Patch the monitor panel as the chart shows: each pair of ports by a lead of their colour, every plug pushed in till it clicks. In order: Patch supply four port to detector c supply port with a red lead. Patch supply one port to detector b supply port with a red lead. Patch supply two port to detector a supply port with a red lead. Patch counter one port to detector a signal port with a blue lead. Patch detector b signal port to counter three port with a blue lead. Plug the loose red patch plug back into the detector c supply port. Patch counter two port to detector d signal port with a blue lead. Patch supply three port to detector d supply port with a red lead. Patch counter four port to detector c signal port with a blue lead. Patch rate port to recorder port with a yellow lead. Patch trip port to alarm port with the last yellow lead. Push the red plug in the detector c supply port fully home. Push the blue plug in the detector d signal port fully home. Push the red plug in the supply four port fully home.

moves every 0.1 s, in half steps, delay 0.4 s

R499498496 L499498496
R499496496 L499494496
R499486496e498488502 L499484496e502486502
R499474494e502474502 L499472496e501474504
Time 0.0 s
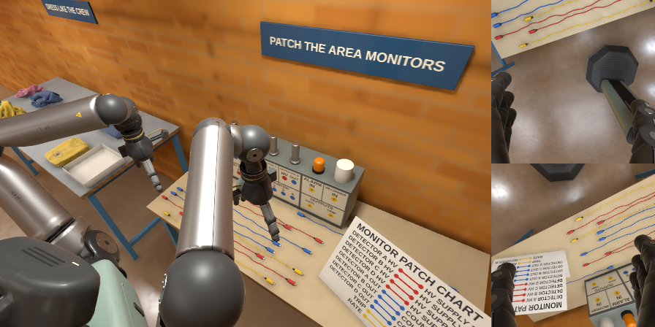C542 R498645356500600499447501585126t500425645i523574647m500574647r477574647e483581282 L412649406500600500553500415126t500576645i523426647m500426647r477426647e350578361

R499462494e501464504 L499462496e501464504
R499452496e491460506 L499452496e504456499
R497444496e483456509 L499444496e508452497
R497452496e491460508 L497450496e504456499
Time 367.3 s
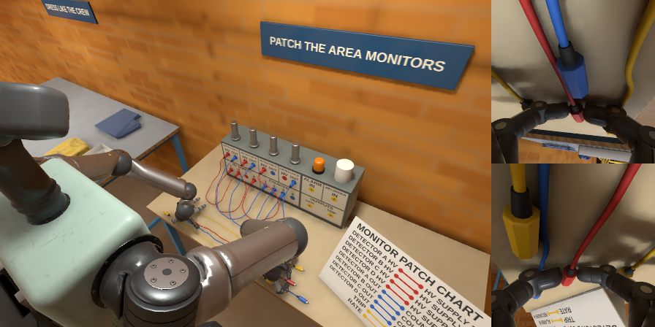C542 R521768367556582488527495596013t500480628i523606626m500511631r477603629e516652344 L402768452469581549422509438012t500519629i523397629m500489631r477400632e371658432

Ri500494505r500494505 Li500507505r500507505
Rt500510496m500487493r500493505 Lt500490496i500507506m500513492r500506504
Rt500516492i500493506m500480486r500497502 L502506500t500484492m500521486
Rt500518490m500477483r500498501 Lt500482490m500524482r500503502
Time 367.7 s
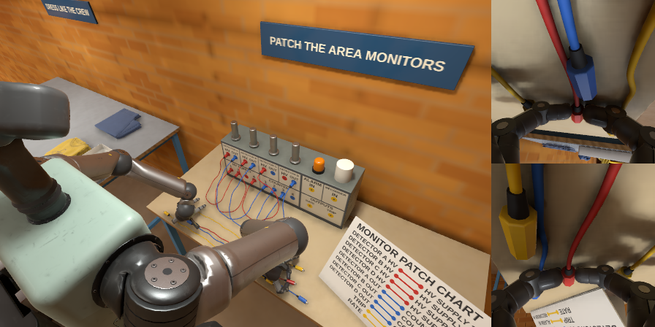C542 R521768367556582489527495596010t500481628i523605627m500509629r477598634e516652344 L403768453470581550422509438010t500519628i523399630m500491630r477405635e371658432

Rm500477483r500497502 Li500508506r500504502
R496504503t500519490m500476483r500495503 L502502500t500481489i500509507m500525481
R498496502r500494503 L502494502i500510507
R499484506496496501500t500519489i500493506m500475482r500496502 L502484502498502502500i500509507r500504502
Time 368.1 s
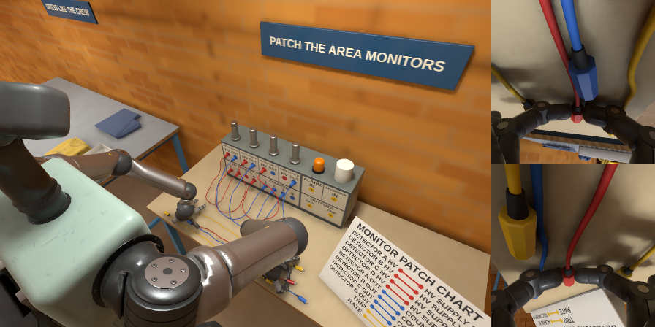C542 R521768367556582489527495596009t500481628i523605626m500508629r477590639e516652344 L403768453470581550422510438009t500518628i523400631m500491629r477412640e371658432

R499472508496492501500t500519488i500494505m500474480r500496502 L507472503498506502500
R496458515498484498500i500494505r500495502 L513458504500516502500
R496446523500472498500t500516490i500494505m500478484r500495503 L523444504500526502500t500484490m500524482r500503501
R496446525500468500500t500512493i500494505m500483489r500494503 L527444503500530502500t500487492i500501501m500519487r500504502
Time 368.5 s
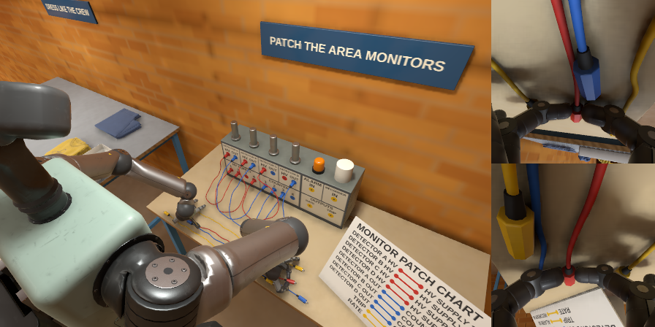C542 R521768367556582489527495596009t500482629i523603628m500509630r477586641e516652344 L404767453471582550423510438009t500517629i523404635m500491630r477416642e370657432

R499456520500474500500t500510495i500493504m500486492r500495502 L523456504500526500500t500491494i500502501m500514491r500504502
R500470514500484500500i500493504r500498501 L517470503500518500500t500491495m500513492r500504501
R501486506i500493504r500499500 Lr500501500
R500498500500498500500i500493504 Li500502501
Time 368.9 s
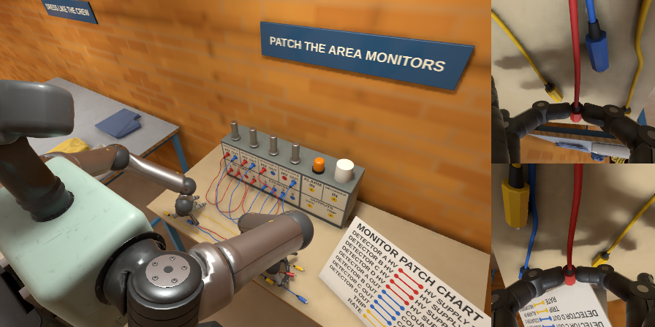C542 R521759372557582495514496599009t500483629i523596634m500509631r477581644e519646345 L407759454476582553416510447009t500517629i523411640m500491631r477420644e368653435

R498500498e495496507
Ri500494503r500501499
Ri500495503 Li500502501
hold
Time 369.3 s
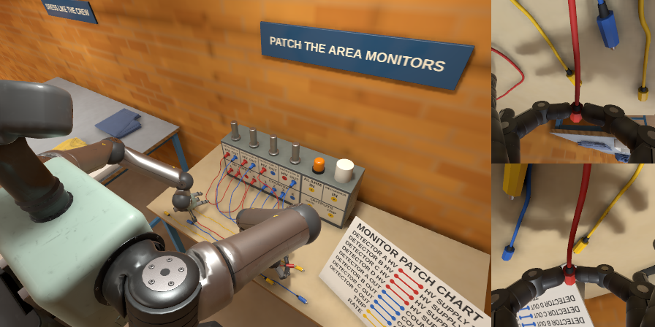C542 R521753375557582502501496600009t500483630i523588639m500509631r477577646e522641345 L411752455484582555409509459009t500517629i523413641m500491631r477424646e366649438

R500496502500498500500 L507496491500504500500
R498492511500494500500 L519494478500512502500i500502501
R493488519500490500500 L533484466498520502500e524498500
R489482530500484500500 L547472453498528502500e531494503
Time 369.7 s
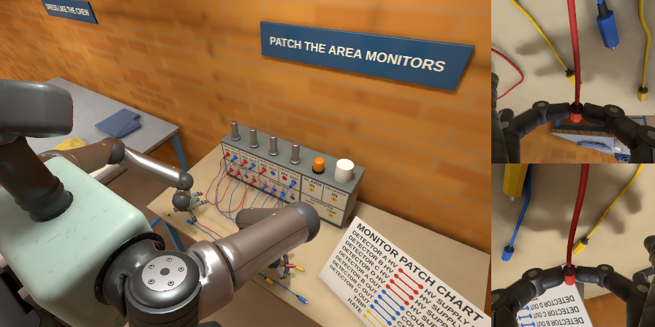C542 R520753375557582503501496600009t500483630i523581643m500509631r477577645e522640346 L411752455483582555409509459009t500517629i523415642m500491631r477423645e366649438

R487476543500478500500 L553464452499532504500e531494503
R483472552502472500500 L548466459499530504500e529492501
R482468558502468500500 L547470478499530504500e523482506
R480466562500466500500e505476505 L562472493499538504500e520470513
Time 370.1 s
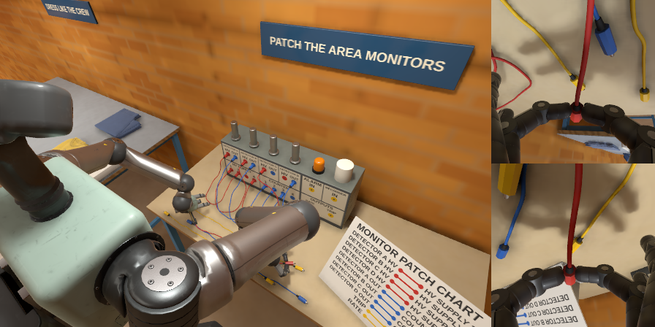C542 R520752378557582505497496600009t500483630i523579645m500509631r477577645e522639347 L415751451487582556406508467009t500517629i523417643m500491631r477423645e368649438

R482466562500468500500t500511494i500499500m500485491e510482498 L570482516499542504500t500490494i500501500m500514491r500499500e515458518
R487466563502468500500 L576496540499544504500t500488493m500517489e512448522
R489468565502466500500 L579508559499548504500t500486492i500502501m500519487e518444519
R491470565502466502500t500510494m500486491e510474498 L579514571499548504500t500485491i500503501m500521485e524452512
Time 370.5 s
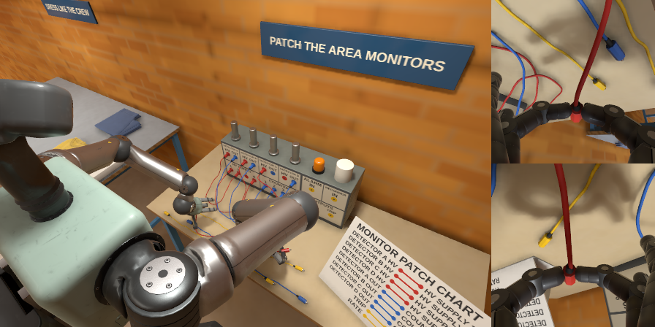C542 R517746389555582517477496597009t500483630i523579645m500509631r477577645e521633350 L426744444499582557401505490009t500517629i523418643m500491631r477423645e374646438

R495472566502466502500t500511494m500485491e516480489 L579516578499548504500t500483489m500524482e532462507
R503474566502466500500e513480492 L579516580501548504500t500482488m500526480e528486499
R507476564500468500500t500512492m500482488e512486490 L574518576500544502500i500501500e525506494
R511478563500468502500t500514491m500480486e512486490 L563524570500534502500t500481488
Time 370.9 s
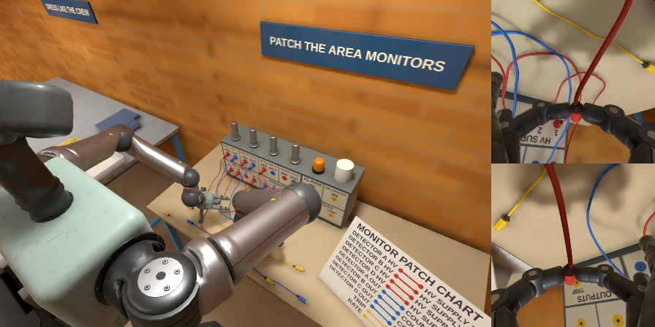C542 R513739404549582530454496589009t500483630i523578645m500509631r477577645e522627351 L442743451513583554403501523009t500517629i523419644m500491631r477422645e378636442

R512482557502470502500t500516490m500478484e507486495 L553526560500524500500
R515486548502474500500t500517489m500476482e507498493 L541528550500514500500
R512490536502482500500t500519487m500474479e507508491 L529526540
R508492525500488500500t500517488m500475481 L522522531m500527479
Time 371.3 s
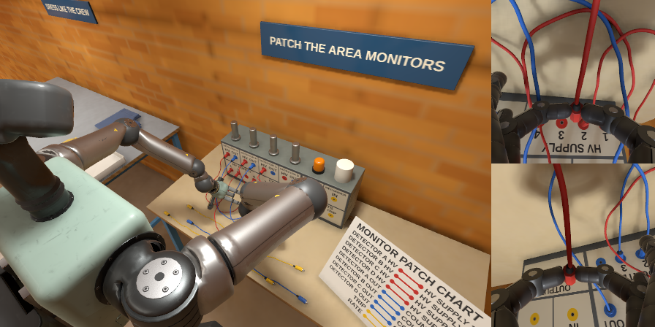C542 R513734419540582541433496575009t500483630i523578645m500509631r477577645e525623349 L459748468527584547416497554009t500517629i523422645m500491631r477422645e384633442

R502494514500492500500t500514491i500498501m500480486r500498501 L513514518502500498500
Rt500510494i500496502m500485491r500497502 Lt500484490i500501501m500524483r500501500
Ri500498501r500498501 Lt500487492i500504502m500519488r500503501
Rm500486491r500500501 L498496498t500490494i500503501m500515491
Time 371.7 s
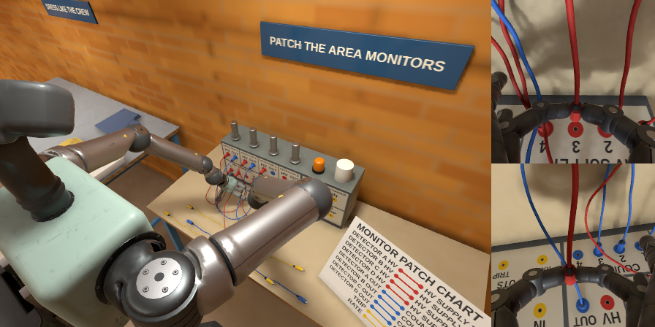C542 R516731431532582548421495561009t500483630i523578645m500509631r477577645e527622347 L469754480532584544423496564008t500517630i523422645m500491631r477422645e393638438

Ri500502499r500501499 Li500501500r500501500
Li500499499r500499500
L502498500
L505492505500502500500
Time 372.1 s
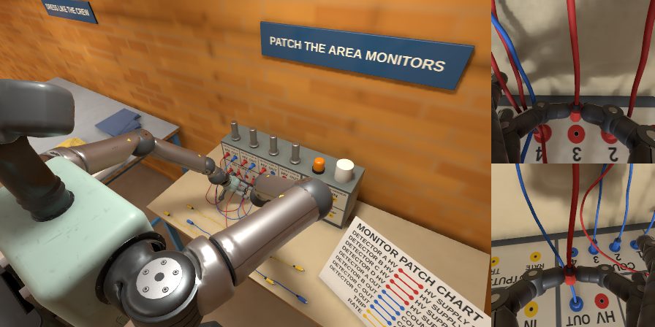C542 R516731433530582549419495558009t500483630i523575646m500509631r477575646e527622348 L471756482533584544423497564008t500517630i523423646m500491631r477424646e395640436

L508486513
L512482520498502502500i500498500r500499499
L514486522
L511490518
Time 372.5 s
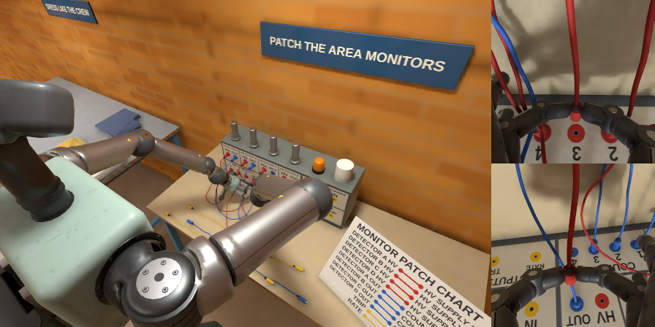C542 R516731433530582549419495558009t500483630i523577645m500509631r477576645e527622348 L472756483533583544423497564008t500517630i523424645m500491631r477423646e396640436

L510494512
hold
L500496500
hold
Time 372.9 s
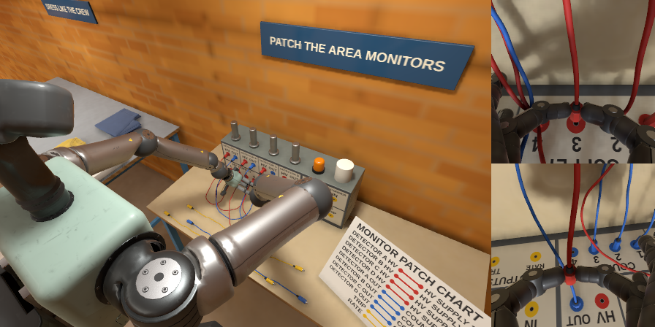C542 R516731433530582549419495558009t500483630i523577645m500509631r477576645e527622348 L474754487533584543424496565008t500517630i523422645m500491631r477423645e398640435

hold
L502498502
L505498505
L505498505
L503496508e510518488
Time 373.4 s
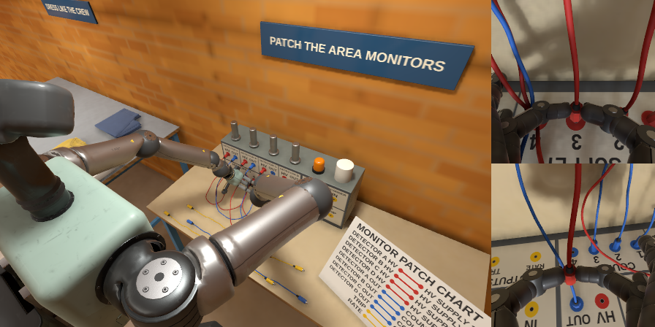C542 R516731433530582549419495558009t500483630i523577645m500509631r477576645e527622348 L475753489533584543424496565008t500517630i523422645m500491631r477422645e400641434

R500498498 L506494509t500488493m500518489
L506494509t500486492m500520487
L507494507t500485491m500522485
Lt500483489m500524482
